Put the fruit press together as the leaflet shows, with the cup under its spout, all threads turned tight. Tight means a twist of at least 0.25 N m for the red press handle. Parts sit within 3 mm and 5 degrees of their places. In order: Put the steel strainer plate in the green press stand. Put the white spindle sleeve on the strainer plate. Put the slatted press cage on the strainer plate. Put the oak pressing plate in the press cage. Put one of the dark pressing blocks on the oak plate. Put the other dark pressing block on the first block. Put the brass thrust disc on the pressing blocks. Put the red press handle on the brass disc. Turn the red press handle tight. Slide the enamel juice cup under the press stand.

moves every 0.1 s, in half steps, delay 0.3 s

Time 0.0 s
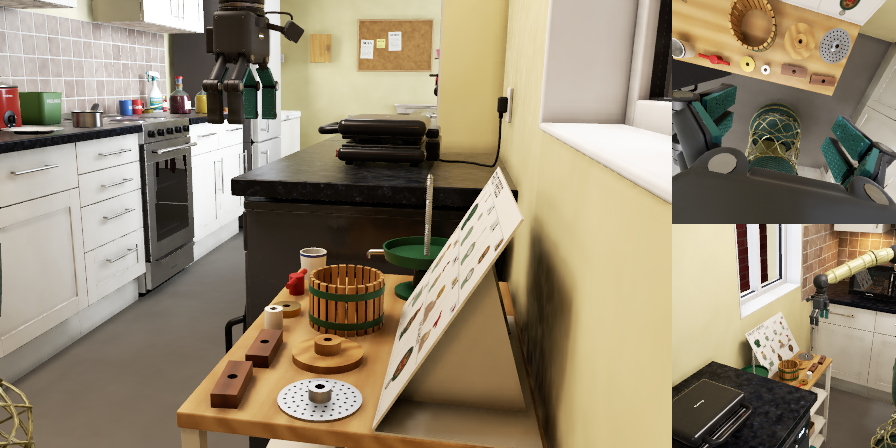C513 R469511477500600500475500403112e377424406

hold
B500500506
B500500520
R501500504 B500500537
B500500552
B500500560
R499500502 B500500559
B500500551
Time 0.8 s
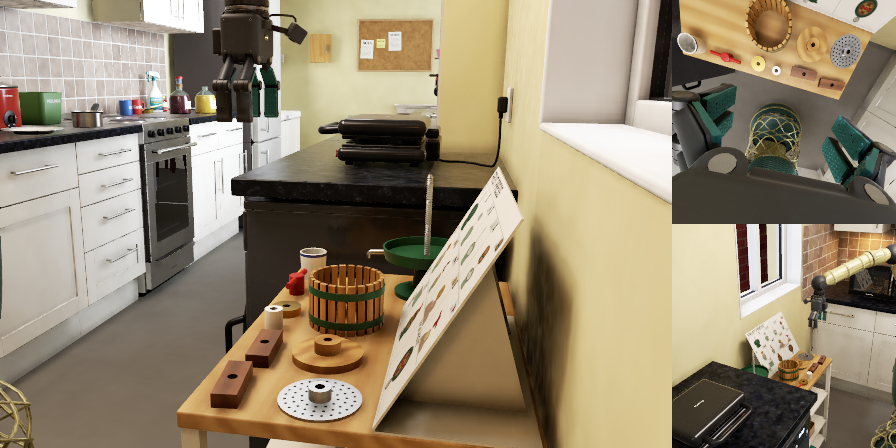C513 R470511489500600501483501402112e382424410

B500500538
B500500520
R500498496
hold
R499500497
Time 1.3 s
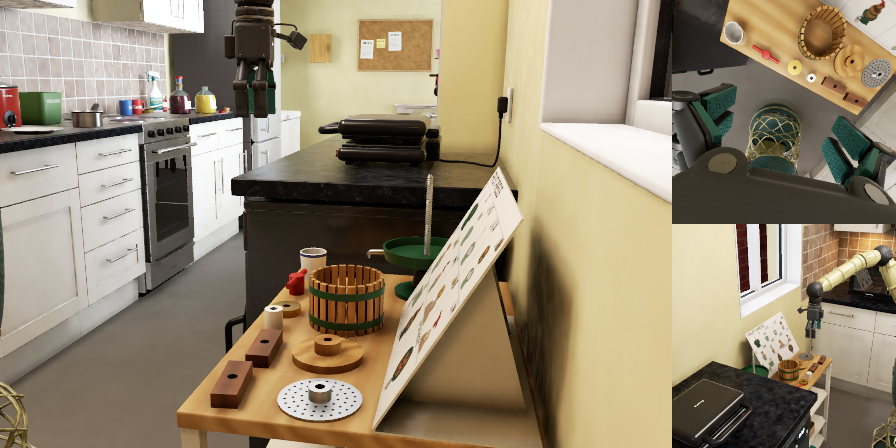C513 R469511519500600500501500400112e397424426

hold
hold
R504514482500500496460
R510528462500500491460
R514544440500500487460
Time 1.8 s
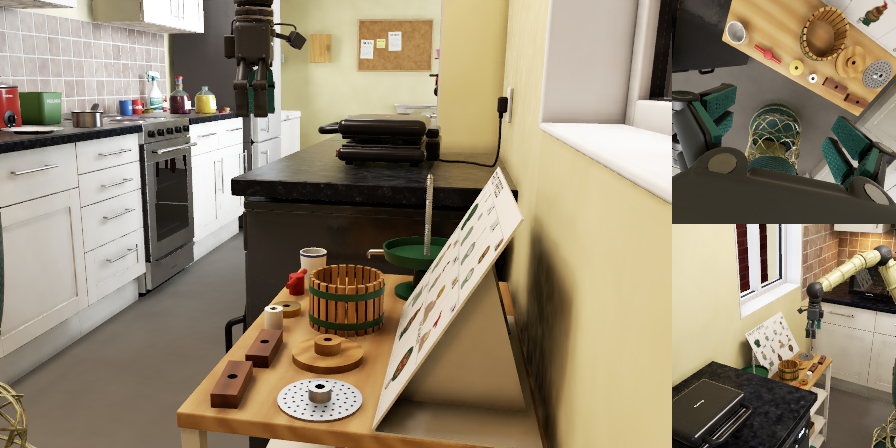C513 R468511518500600500501500400112e398424426

R518554427500500482462e480496455
R518560422499500479500e479496452
R520562418500500478500e476496457
R520562418500500478500e475494465
R520560418499500479500e477494471
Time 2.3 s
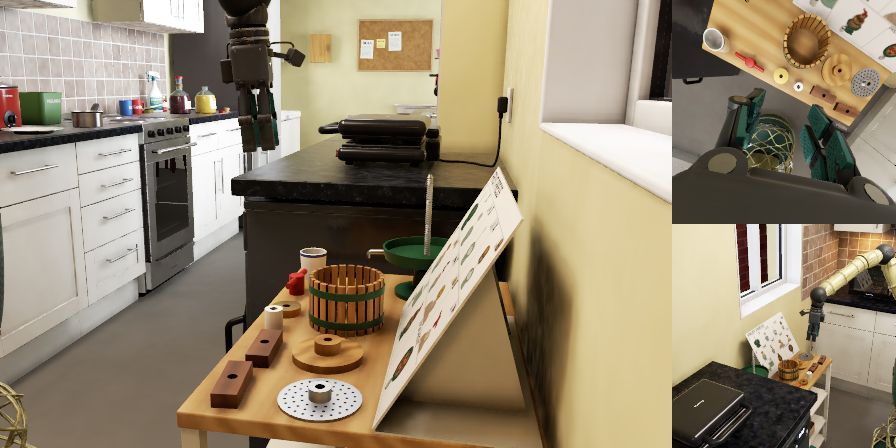C513 R472522505511599500501500400056e394423419

R522560419499500479500e478494480
R522562419499502479500e478492489
R520562418499502479500e480490499
R520562418500500478500e482486514
R521562417498500477500e484482537
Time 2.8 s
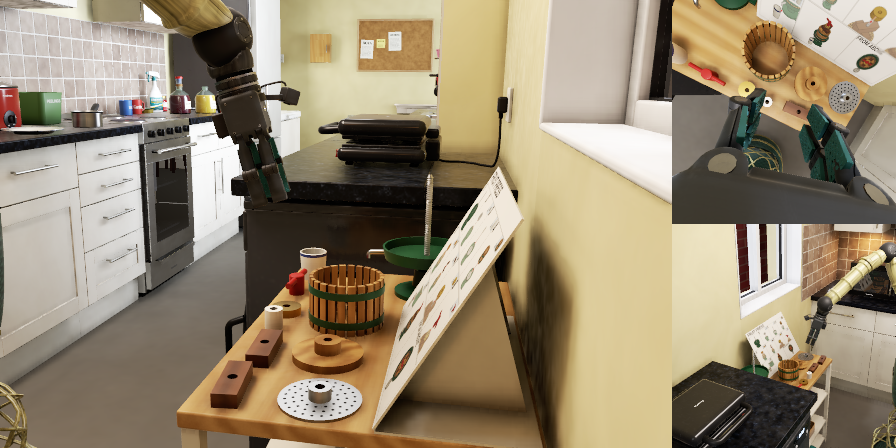C513 R478539483530595501501501400056e389422409

R521558421497500479500e488480565
R517546439499500484500
R511532454499502488500e498488568
R509526460498502490500e502492559
R510526462498500490500e511500537
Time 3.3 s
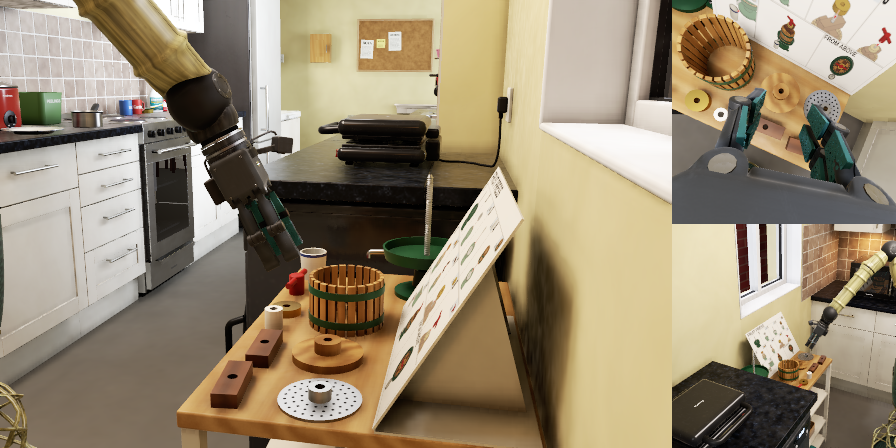C513 R484555462547588501501500400056e385419415

R509532460498500490500e524516474
R510536456499500488500
R514534453500500487500
R513536451500500487500
R514544444499502484500
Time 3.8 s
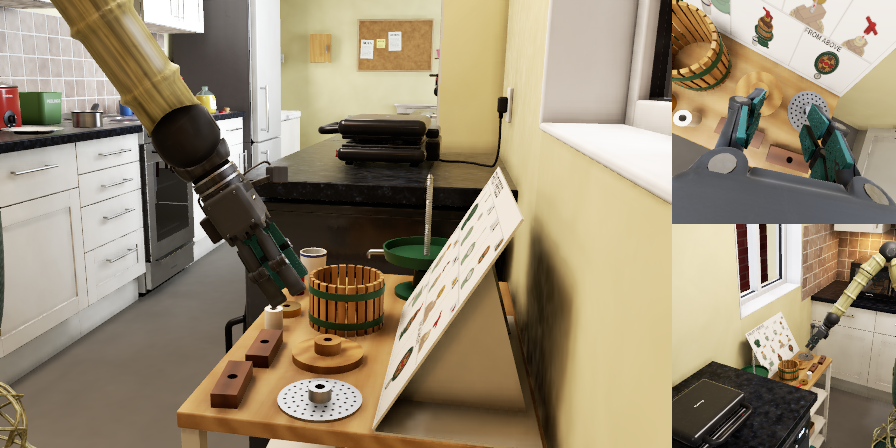C513 R486564451555584500501500400056e388419423

R517548437499502484500e531588359
R515544443500500487500e520574392
R509528464501500489500e511552427
R503512486e504528464
R500504496e502510487
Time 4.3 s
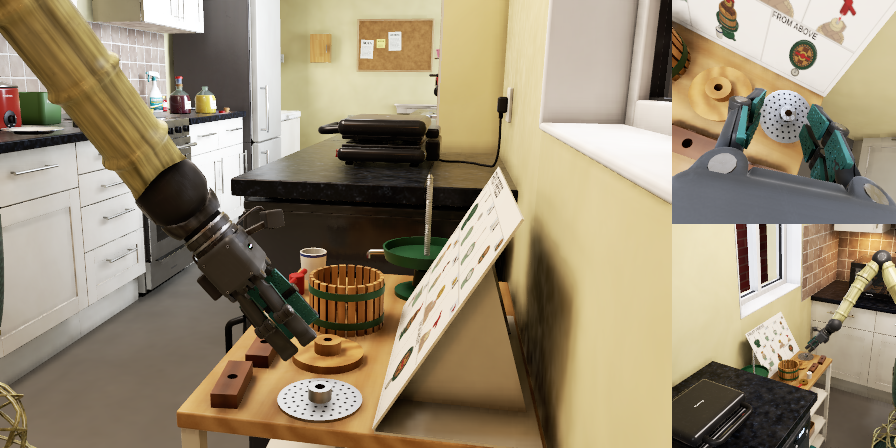C513 R491575436566576500500500400056e397437385

hold
hold
hold
hold
hold
R499498502
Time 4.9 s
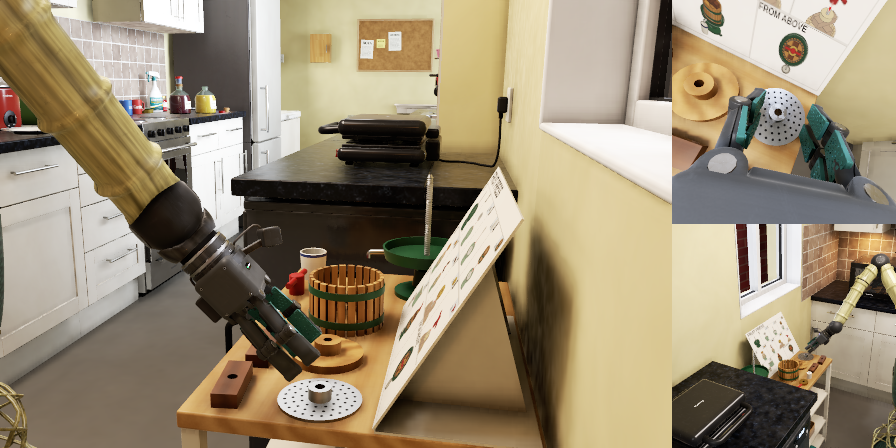C513 R491578432568573500500500400056e399444375

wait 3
R513512504
R525524508
R530534506
R530534503
R523528503e531524504
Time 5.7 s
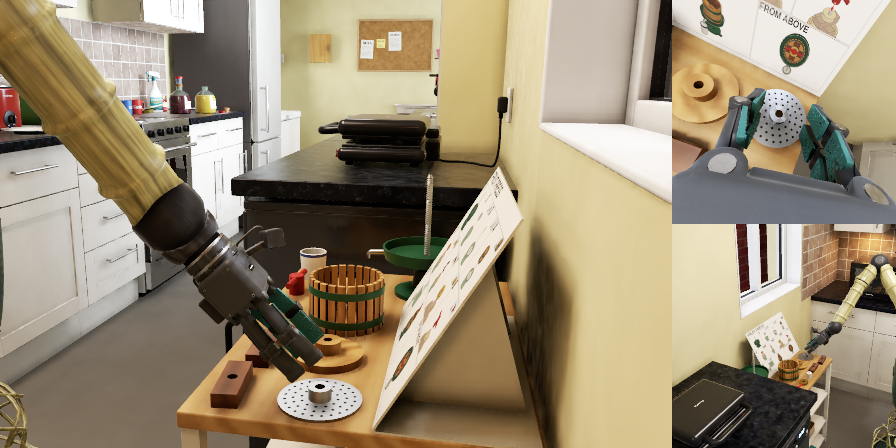C513 R493579433568573500500500400056e400445375

R520522501
R511512501
hold
hold
R499498502498500499464
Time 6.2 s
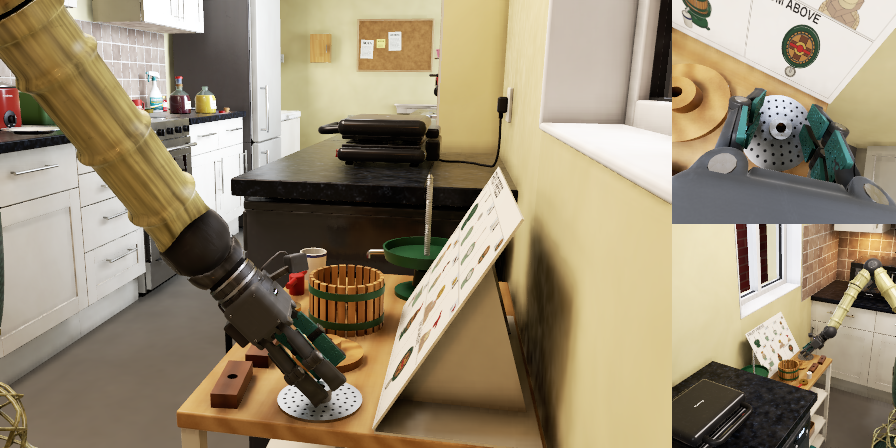C513 R500587434568573500500500400056e409452376

R499500502
hold
hold
hold
hold
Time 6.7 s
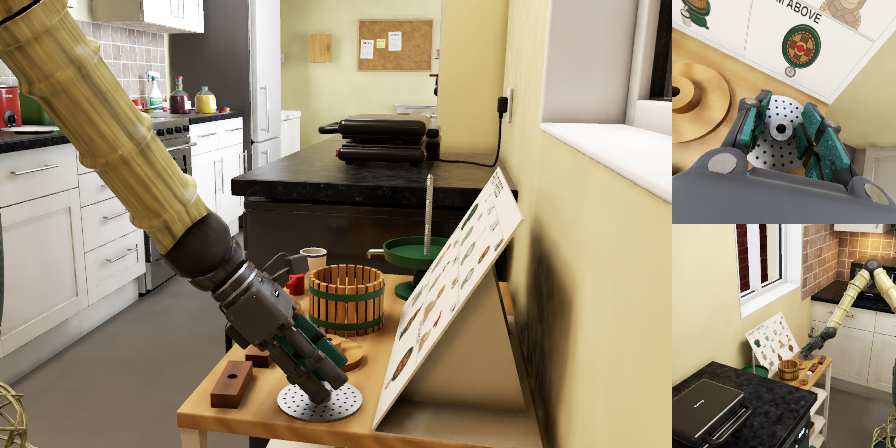C513 R500587434568573500500500400031e410453376

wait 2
R500474504500498500500
R501450512500496500500
R500426536500490500500e462440541
R503416562500482500500e462432559
R505420580500476500500e470436570
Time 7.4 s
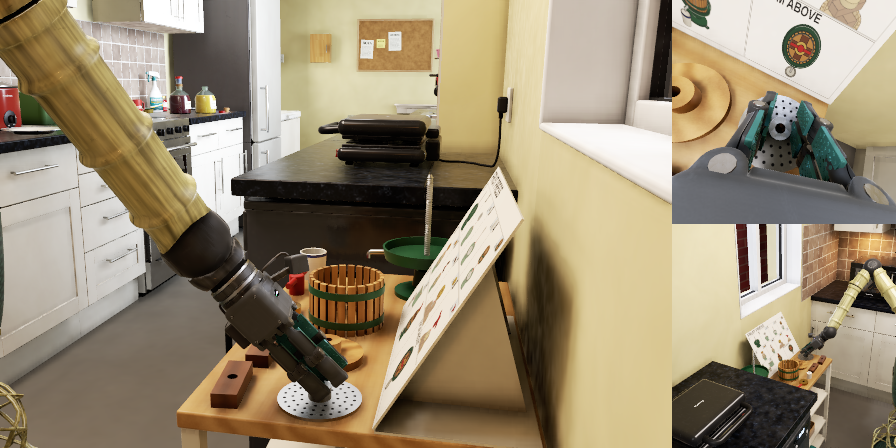C513 R500586434568573500500500400029e409451377

R507432590500476500500e481446571
R506450597500476500500e492462570
R507462604500476500500e502474568
R507472608500476500500e510482565
R506478610500474500500e515488565
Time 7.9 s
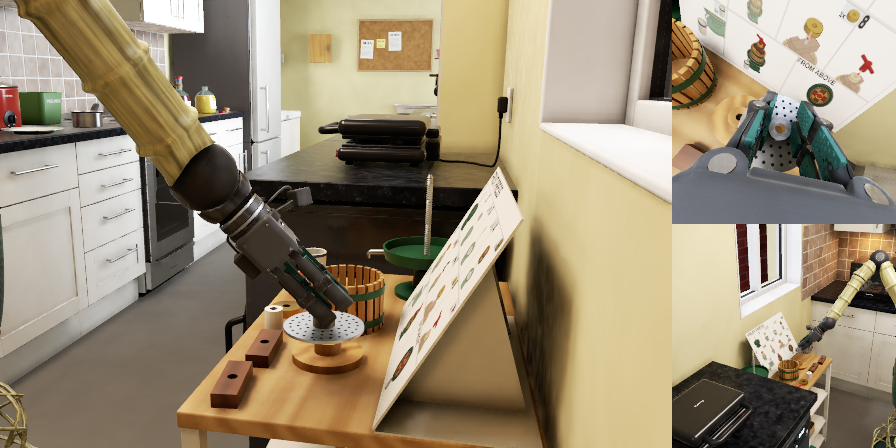C513 R501567450567573511517500401029e400435392

R506482610501474498500e517492566
R507480608501476498500e516494568
R505480612500476500500e513494569
R506480610500478500500e512496571
R504482609500476500500e511498572
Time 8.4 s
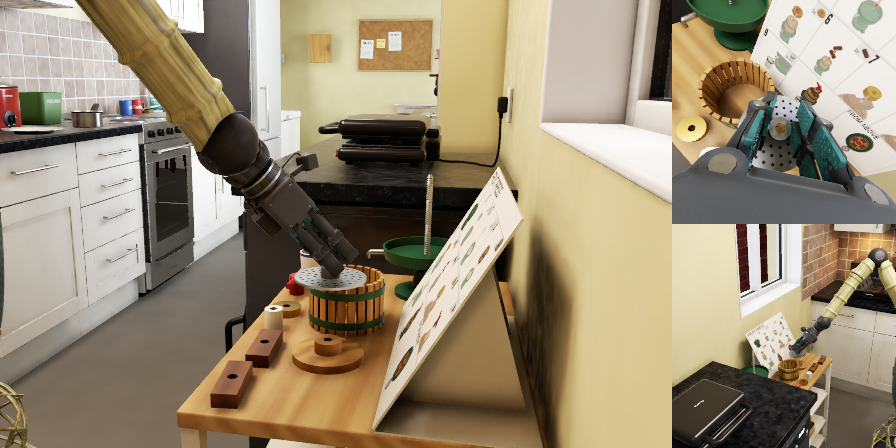C513 R503560479563573526538500408029e403430411

R505482607500476500500e510498576
R507480608501476498500e507500577
R507480608501476498500
R505482607500476500500
R506482605500478500500
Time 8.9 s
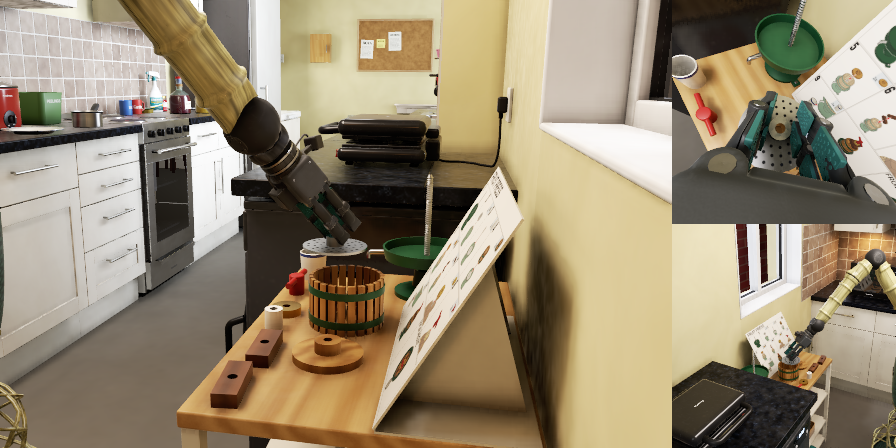C513 R504555509556574539558499418029e405428432

R504482591501482498500
R504486573503486499500
R503490544503490499500e508510520
R502494523500494500500e507506508
R502494510e504502500
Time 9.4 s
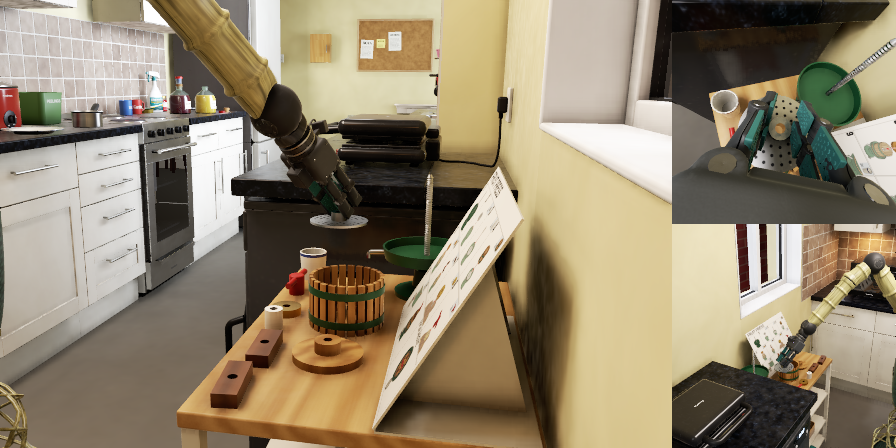C513 R505551537547573549573499432029e405429455

R499496502500498500500
hold
hold
hold
hold
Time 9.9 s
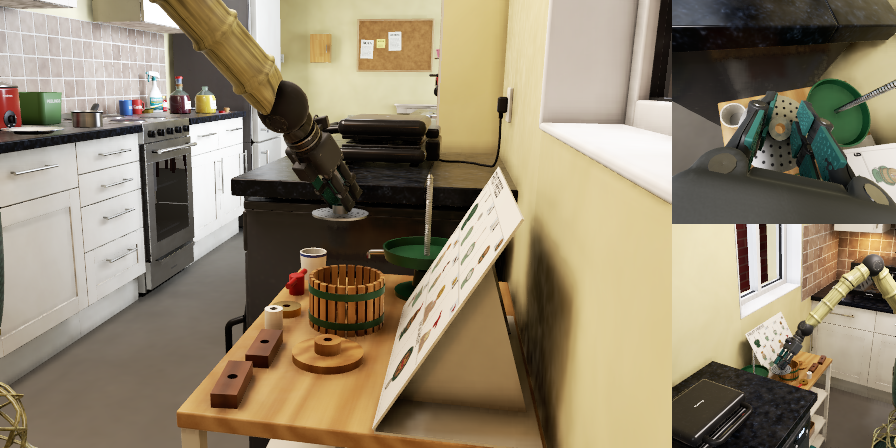C513 R506549544544573552577500436029e407431458

R513482497
R529464496
R545446495
R554434495
R562426492
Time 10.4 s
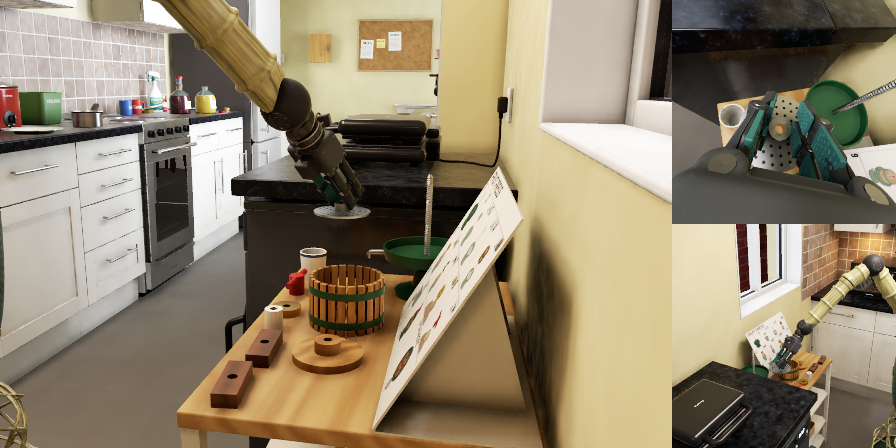C513 R508547544544573553577500436029e406431459

R563426493
R568434493e503512530
R575442492e522520513
R583464490501502498500e543532503
R585486490e552542503
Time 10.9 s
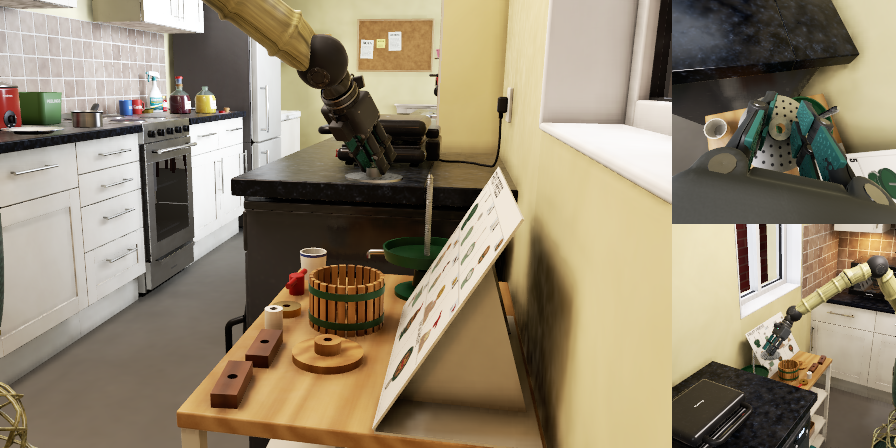C513 R523530542543573552577500436029e401430471

R572504493e549542504
R552508494e539534501
R531506495
R517504497
R506502501
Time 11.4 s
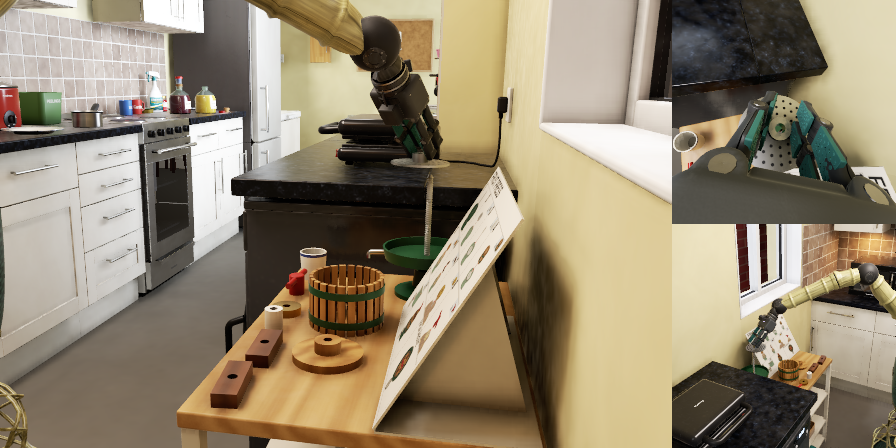C513 R544525540543573552577500436029e411439474

hold
R498496499
R498498499
R498508499
R498516499
